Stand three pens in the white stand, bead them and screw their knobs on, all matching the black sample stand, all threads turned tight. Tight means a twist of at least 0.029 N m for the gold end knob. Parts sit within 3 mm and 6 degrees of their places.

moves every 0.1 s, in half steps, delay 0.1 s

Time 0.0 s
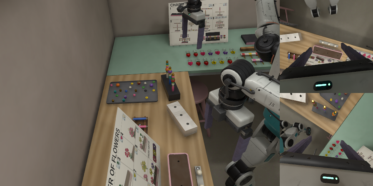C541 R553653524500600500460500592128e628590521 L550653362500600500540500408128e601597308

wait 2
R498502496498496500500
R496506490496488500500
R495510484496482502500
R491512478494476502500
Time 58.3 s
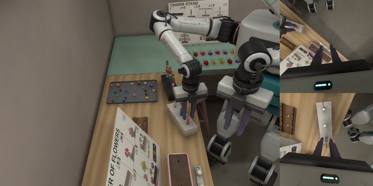C541 R536691426500600500599500515026e511606495 L558643365500600500575500434030e631595363

R500416502
R491412516
R474432541500502500500e508484554
R460460565500504500500e507502578
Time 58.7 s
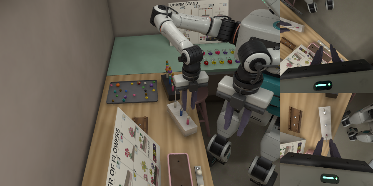C541 R534674428500600499599500514026e513601503 L559643365500600500576500434030e631595363

R451486580502506500500e507526590
R447502588502506500500e512538597
R443510590502506500500
R445516588502504500500
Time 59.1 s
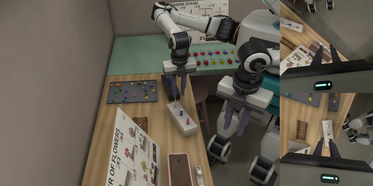C541 R523671446500600499599500510026e515609524 L558643365500600500576500434030e631596363

R445524586502504500500
R447532584502506500500
R449542584502506502500
R449548582502506502500
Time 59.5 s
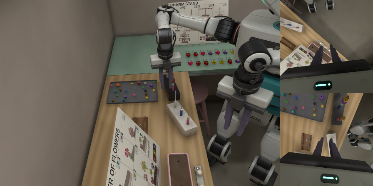C541 R511677465501600499600499506026e523622541 L558643365500600500576500434030e631595363

R449550578
R449552578502504500500
R451552578502506502500
R451550578502506502500e539536533
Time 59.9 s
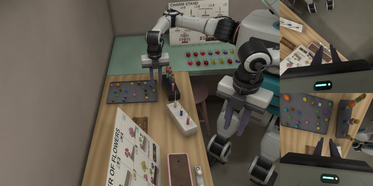C541 R500688483501600500600499503026e532630552 L558643365500600500576500434030e631595363

R451550578500504502500
R451550576500504500500
R453550578502506500500
R457542566
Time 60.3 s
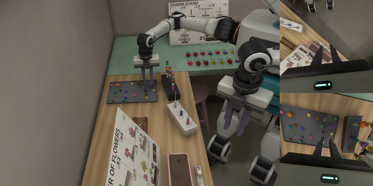C541 R490699500501600500600499499026e539636557 L559643365500600500575500434030e631595363

R468530549500502502500e514512509
R481518529500502502500
hold
hold
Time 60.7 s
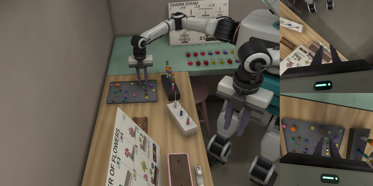C541 R484705509500600499600500497026e541637558 L558643365500600500576500434030e631595363

hold
R500500500
hold
hold
R502518498
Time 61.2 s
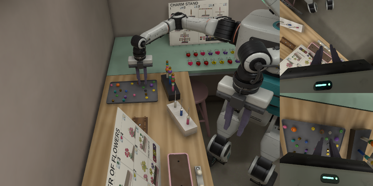C541 R484705509500600500600500497026e541637558 L559643365500600500576500434030e631595363

R504536498
R502538498
R500528498
R500516500
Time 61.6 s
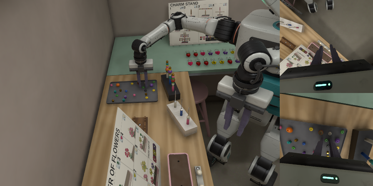C541 R484712509500600500600500497026e540636558 L558643365500600500575500434030e631595363

hold
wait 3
R500500500500500500474
hold
hold
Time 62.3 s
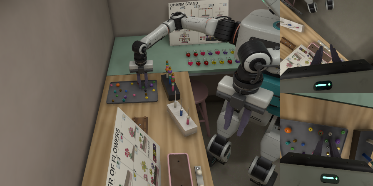C541 R484713509500600500600500497026e540636558 L559643365500600500576500434030e631595363

hold
hold
hold
R500488498
R500470498
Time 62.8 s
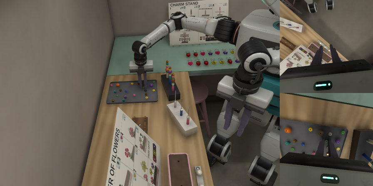C541 R484713509500600500600500497015e540636558 L559643365500600500576500434030e631595363

R509452486e500508498
R523438465500496500500
R534436443502492500500
R545446430502490498500
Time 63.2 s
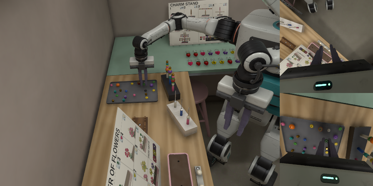C541 R487701503499600500600501499015e539636557 L558643365500600500575500434030e631595363

R547452426500490498500
R549452424498490498500
R549452424498492498500
R547452422500492498500
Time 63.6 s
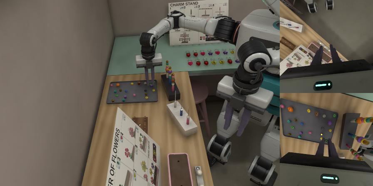C541 R496692489500600500600500506015e534632554 L559643365500600500576500434030e631595363

R547452422500490500500
R549454424498490500500
R549454424498490498500
R549456422498488498500
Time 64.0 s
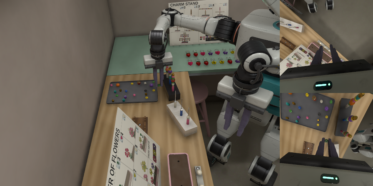C541 R507681472499600501599501512015e525624544 L559643365500600500576500434030e631595363

R549462420500488500500e465442433
R551472416500490500500
R551480416498492498500
R553490414498490498500
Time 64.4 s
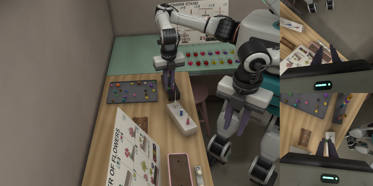C541 R518673454499600501598501521015e517612529 L559643365500600500576500434030e631595363

R553494414498490498500
R553496416498490500500e491458410
R545496428498490500500
R532496445
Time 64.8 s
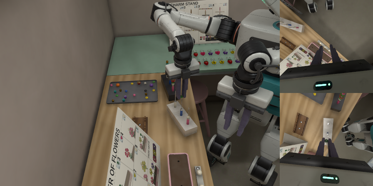C541 R531671434499600501596500529015e513600504 L558643365500600500576500434030e631595363

R519498467498496498500
hold
R500500498498500500500
hold
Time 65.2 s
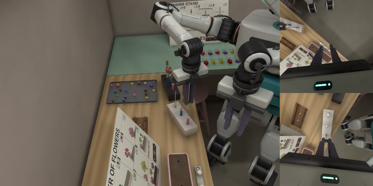C541 R535670428500600500595500531015e513599500 L558643365500600500575500434030e631595363

hold
hold
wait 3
R502512494
R506522490
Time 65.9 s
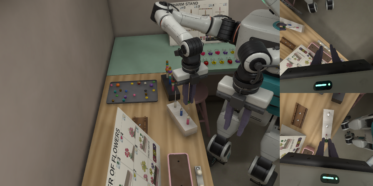C541 R535671428500600500595500531015e513600499 L559643365500600500575500434030e631595363

R504522492
R502518496
R500518500
R500522500
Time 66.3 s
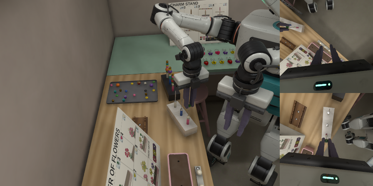C541 R536675426500600500595500531015e513601497 L559643365500600500576500434030e631595363

R500532500
R500544500
R500552500e496512494
R500550500
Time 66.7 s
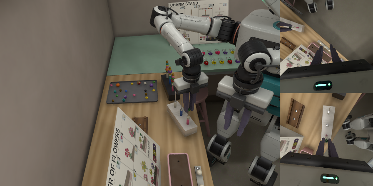C541 R536683426500600500595500531015e511604496 L559643365500600500576500434030e631595363

R500532500
R500514500
R500506502
R500502500
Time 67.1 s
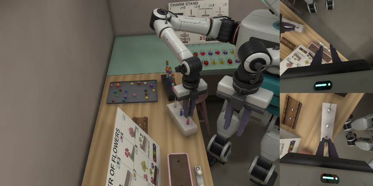C541 R536690426500600500595500531015e511606496 L558643365500600500575500434030e631595363

hold
hold
R500500500500500500514
hold
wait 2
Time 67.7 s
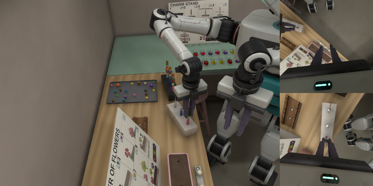C541 R536690426500600500595500531018e511606496 L559643365500600500576500434030e631595363

hold
hold
R500496500
R500476500
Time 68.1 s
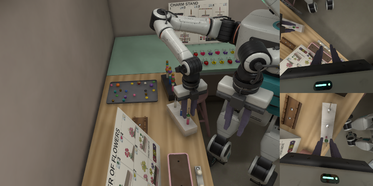C541 R536690426500600500595500531029e511606496 L559643365500600500576500434030e631595363

R500452502
R498426504
R489412514
R470434543502504500500
